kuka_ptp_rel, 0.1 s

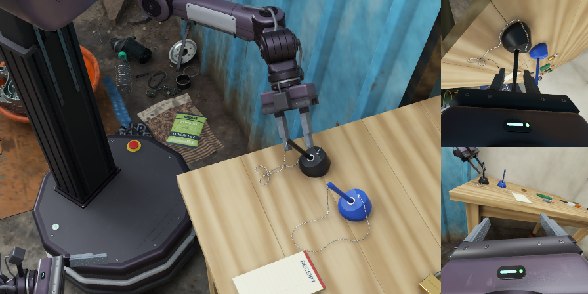R joints -10 61 -38 68 27 59 -139, 444 -396 38, 74 67 -7, 65 -68 34, 110. L joints 11 -5 5 88 -48 -52 -35, 604 68 83, 57 -49 -66, 82 34 46, 40. Torso joints 775. Camera 1032 -713 1223, -39 47 -79, 81 58 -5

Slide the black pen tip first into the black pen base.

L: PTP_REL {A1 -0.63, A2 -0.28, A3 1.11, A4 1.95, A5 -2.32, A6 -0.96, A7 1.44}
